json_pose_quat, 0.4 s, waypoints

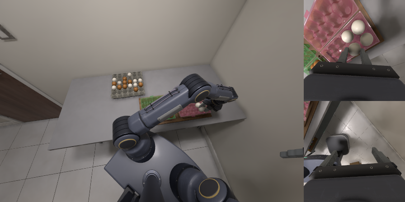R 326 -398 1155, 0 0 -100, 0 -100 0, 110. L 546 -74 888, 1 23 -97, -2 -97 -23, 38. Base. Head 35 58. Camera 29 37 1568, 43 30 -85, 57 -82 0
{"right": {"position": [0.326, -0.398, 1.155], "rotation": [0.001, -1.000, 0.000, 0.001], "gripper": 0.110}, "left": {"position": [0.546, -0.074, 0.888], "rotation": [0.113, -0.994, 0.010, -0.003], "gripper": 0.038}, "base": [0.000, 0.000, 0.000], "head": [0.611, 1.013]}

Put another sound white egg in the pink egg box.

{"right": {"rotation": [0.001, -1.000, 0.000, 0.000]}, "left": {"position": [0.547, -0.074, 0.865], "rotation": [0.114, -0.993, 0.005, -0.002], "gripper": 0.044}, "base": [0.000, 0.000, -0.001], "head": [0.599, 1.012]}
